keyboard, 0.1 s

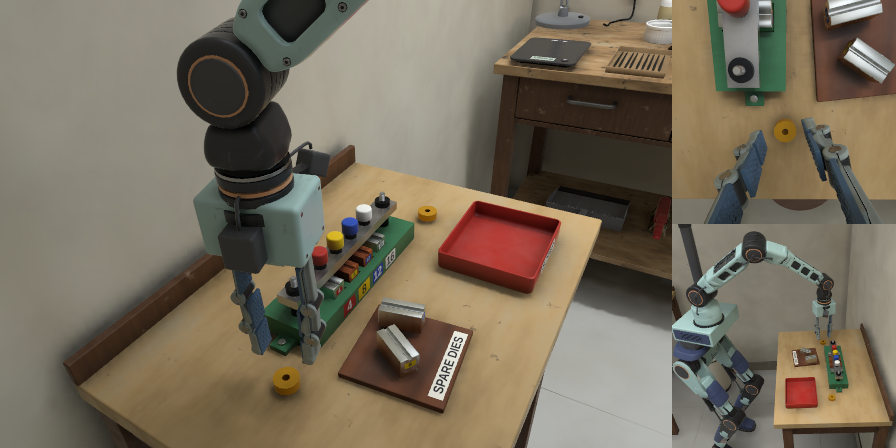R -81 397 385, 0 100 1, 95 0 -30, 44. Base. Camera 465, -4 56 83, 100 7 0

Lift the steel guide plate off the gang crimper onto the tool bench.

> d6 r17 w17 e2
